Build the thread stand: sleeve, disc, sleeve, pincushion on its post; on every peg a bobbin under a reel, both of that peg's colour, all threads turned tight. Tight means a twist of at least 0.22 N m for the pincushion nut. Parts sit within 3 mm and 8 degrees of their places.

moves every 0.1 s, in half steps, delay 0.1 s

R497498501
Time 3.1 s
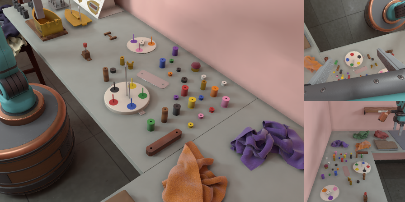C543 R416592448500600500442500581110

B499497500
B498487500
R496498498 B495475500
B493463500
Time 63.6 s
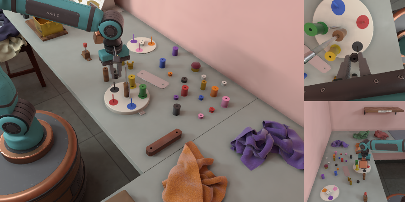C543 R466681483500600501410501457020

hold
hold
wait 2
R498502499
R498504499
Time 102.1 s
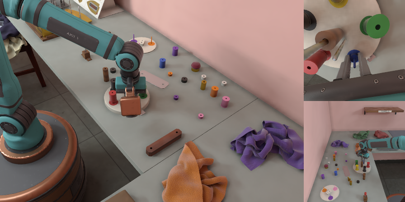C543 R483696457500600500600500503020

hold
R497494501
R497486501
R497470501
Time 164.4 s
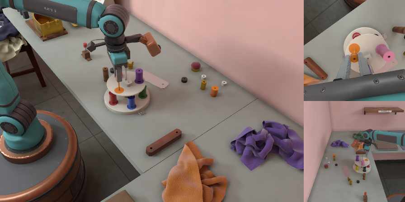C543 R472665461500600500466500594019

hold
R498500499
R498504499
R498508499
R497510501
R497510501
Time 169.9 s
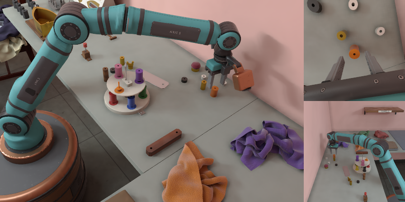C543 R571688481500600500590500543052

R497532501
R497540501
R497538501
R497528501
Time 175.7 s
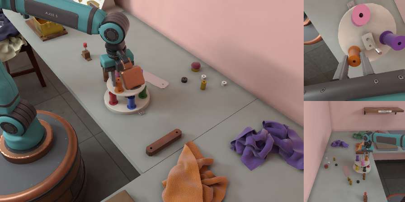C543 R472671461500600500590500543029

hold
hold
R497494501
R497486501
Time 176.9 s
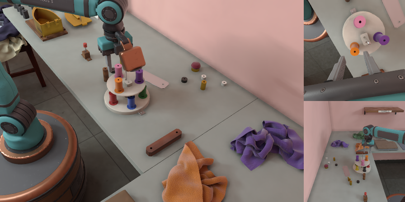C543 R471653463500600500587500549046

R458526589500428500500
R456544592501420498500
R456556592503416499500
R457564590502414501500
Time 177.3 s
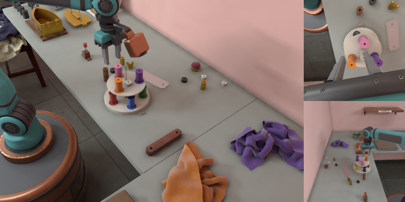C543 R465655476500600499564501576046

R458568589502414501500
R459572587500416500500
R461574583501418498500
R463574573503432499500
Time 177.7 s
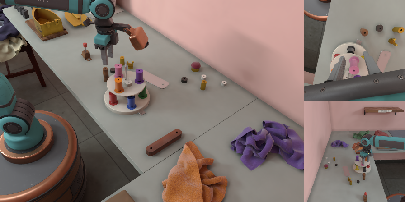C543 R458666491500600499522501598046

R468572560502448501500
R478560542502468501500
R487544525
R493526512
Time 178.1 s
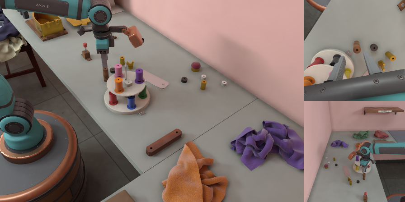C543 R453677501500600499489501599046

hold
hold
hold
hold
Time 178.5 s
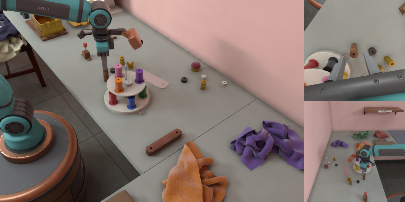C543 R453681503500600500487500599046

hold
hold
hold
R499498497
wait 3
R498508499
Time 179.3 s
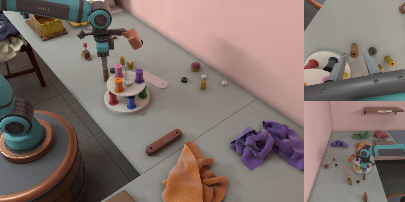C543 R453681503500600500487500599046

R498518499
R498530499
R498536499
R498532499
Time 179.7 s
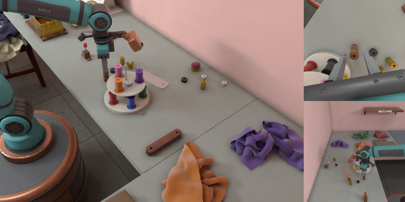C543 R453684503500600500487500599046

R498526499
hold
R498506499501500498460
R498500499501500498460
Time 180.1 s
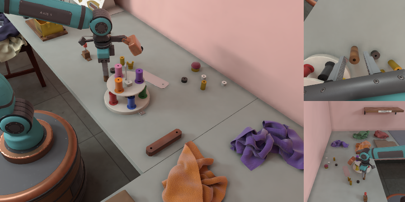C543 R453688502500600500487500599046

R498500499500500500460
R498500499500500500477
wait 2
R498498499
R498486499
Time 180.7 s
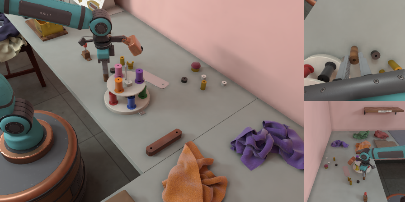C543 R453689502500600500487500599021

R499468497500498500500
R504436493500492500500
R510406485500484500500
R522380471500468500500
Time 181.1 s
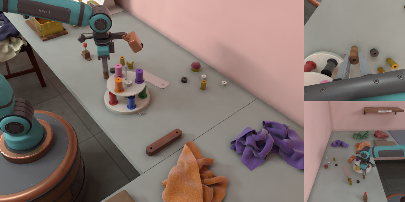C543 R453683502500600500485500599021

R531364458500452500500
R542358445500442500500
R549358438500436500500
R554360431498434499500
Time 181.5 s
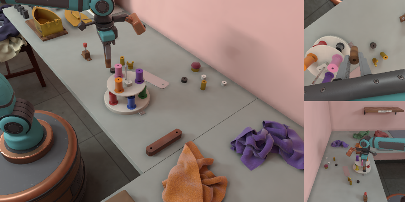C543 R459662495500600501460500592021

R557364426497434501500
R561372424497436501500
R561388424499438502500
R556418428500448500500
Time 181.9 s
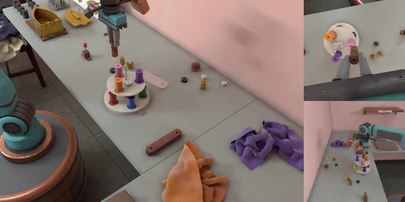C543 R468640484500600500430500571021

R551452434500460500500
R539498448500472500500
R528534465498480499500
R515546481
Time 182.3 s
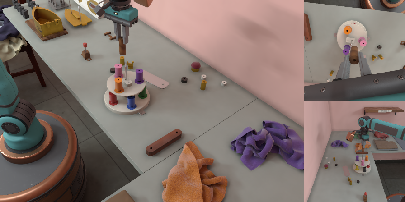C543 R476634474500600501416500554021

R506542489498494499500
R500526496
hold
hold
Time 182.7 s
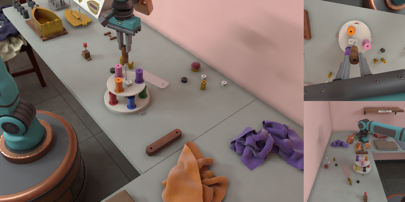C543 R478641472500600500414500551021

hold
hold
R497500501
R496504503
R496508503
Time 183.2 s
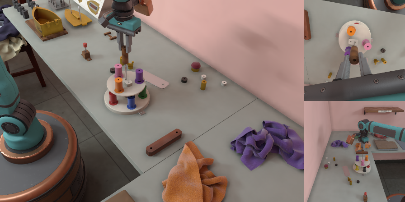C543 R478641472500600500414500551021

R497510501
R497512501
R497516501
R497530501
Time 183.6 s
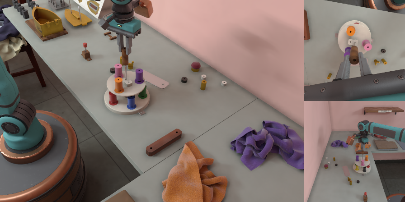C543 R478643472500600500414500551021

R497546501
R497564501
R497574501
R497572501
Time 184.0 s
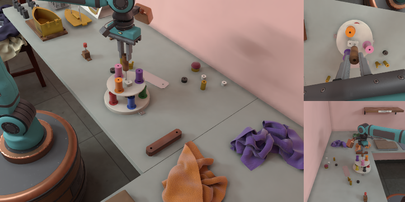C543 R478651473500600500414500551021

R498562499
R498544499
R496528500
R497514501
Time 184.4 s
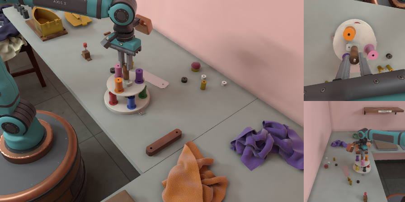C543 R478661472500600500414500551021

hold
hold
hold
hold
R496496500500500500525
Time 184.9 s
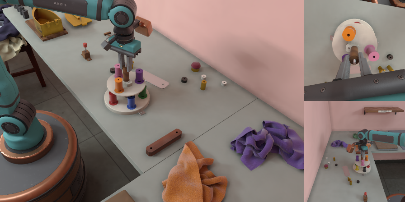C543 R478663473500600500414500551021

hold
hold
R498494499
R498486499
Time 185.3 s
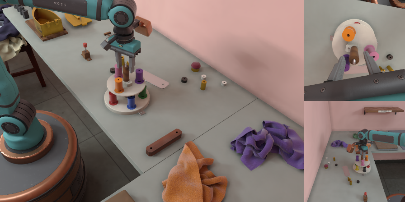C543 R478662472500600500414500551046

R499472502500500500504
R507456508
R520448517500496500507
R549458535500490500500
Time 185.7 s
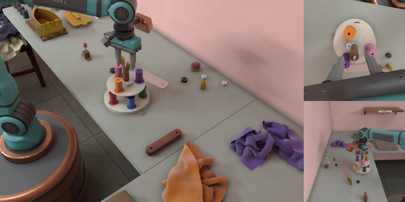C543 R479658473500600500414500551057

R578478555500480500510
R603504570500464500500
R617522582500452500500
R623534588500442500500
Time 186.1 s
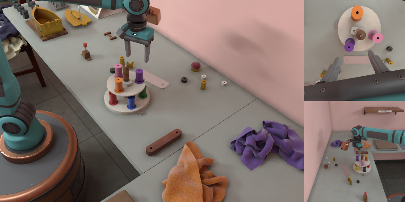C543 R491655481500600500408500539067

R625542589501436498500
R625548589501434498500
R625550589501434498500
R625552589500434500500
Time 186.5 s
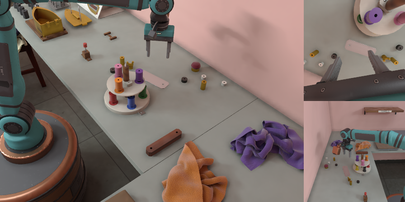C543 R512662495500600500400500505067

R625554589500434500500
R623554588500434500500
R622556585501434498500
R619558583503438499500
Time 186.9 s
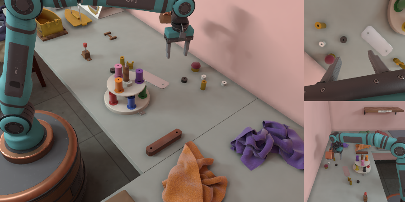C543 R532671510500600499405499468067

R614562580501446498500
R599562570500460500500
R580558558500474500500
R554546540501486498500
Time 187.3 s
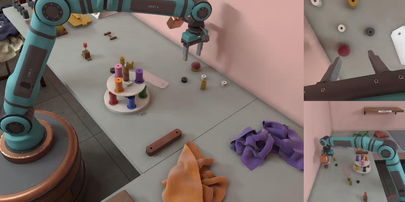C543 R550681522500600500418499443067

R530534525
R514520512
hold
R502502501500500500500
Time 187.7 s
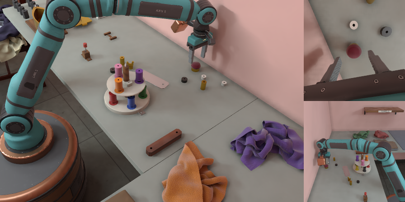C543 R556687526500600500421500439067

hold
R497498501
hold
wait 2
R497496501
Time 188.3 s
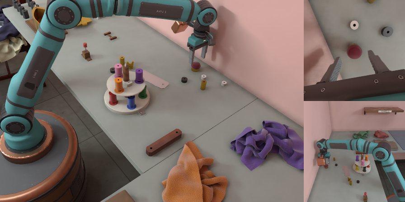C543 R556688526500600500421500439067

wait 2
R496504500
R496514500
R497530501
R497544501
R497550501
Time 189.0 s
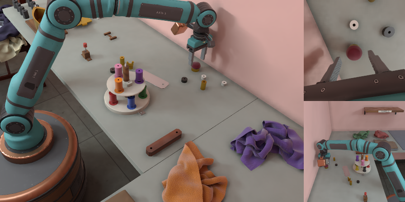C543 R556691526500600500421500439067

R497548501
R498534499
R498524499
hold
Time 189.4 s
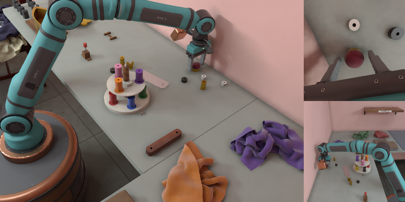C543 R556698526500600500421500439067

R497504501500500500460
R497500501500500500460
R497500501500500500460
R497498501500500500490
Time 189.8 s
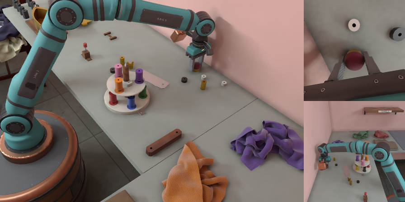C543 R556700526500600500421500439044

R497498501500500500490
R497498501500500500490
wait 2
R497496501
R497486501
R494468499
R483438489500496500500
R466412478500494500500
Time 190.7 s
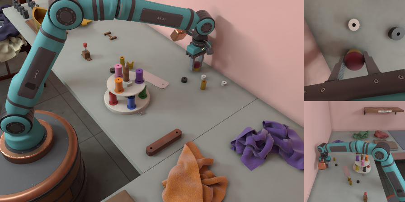C543 R556698526500600500421500439044

R440394459500488500500
R418390445500482500500
R398394432500474500500
R388402425500470500500
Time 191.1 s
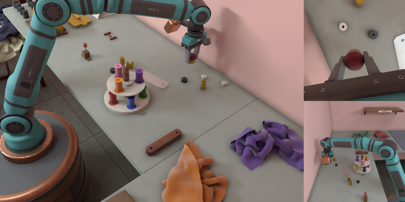C543 R547682519500600500425500433044

R379414420500468500500
R376420419498468499500
R374426418497468501500
R373428415497468501500
